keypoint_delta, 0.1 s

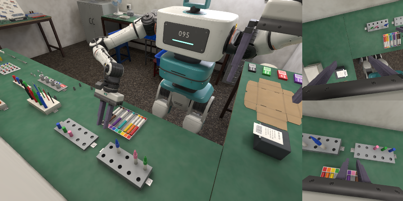R -210 533 447, -26 87 -42, -86 0 52, 29. L 270 190 288, 0 100 0, -82 0 57, 128. Base. Camera 604, 2 65 76, 100 -3 0

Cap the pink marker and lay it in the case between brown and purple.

R476513513484477472484477472 L500500500500500500500500500 B500500500
